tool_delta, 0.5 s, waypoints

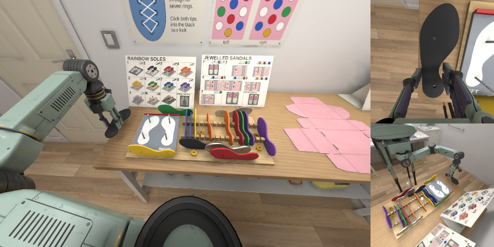R -338 409 410, 0 100 0, 100 0 2, 46. Base. Head 3 45. Camera 497, 0 71 71, 100 0 0

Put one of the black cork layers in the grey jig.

R499611466500500506491 B500500500
